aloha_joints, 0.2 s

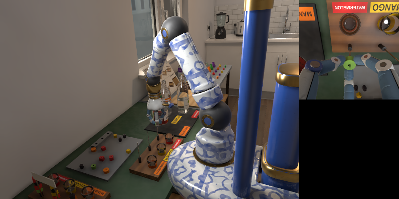R joints 13 24 -17 120 11 37 -98, 404 -181 132, 0 0 -100, 49 87 0, 18, tips 0 -17 146, 16 9 146, -14 8 147. Torso joints 536. Base. Camera -103 709 707, 48 -79 -39, -87 -48 -9
[0.232, 0.417, -0.290, 2.101, 0.187, 0.646, -1.705, 0.13, 0.000, -0.017, 0.146, 0.016, 0.009, 0.146, -0.014, 0.008, 0.147, 0.536, 0.000, 0.000, 0.000]

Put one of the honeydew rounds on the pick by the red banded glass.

[0.256, 0.477, -0.263, 2.114, 0.215, 0.571, -1.727, 0.03, 0.000, -0.013, 0.145, 0.011, 0.006, 0.143, -0.010, 0.004, 0.144, 0.536, 0.000, 0.000, 0.000]
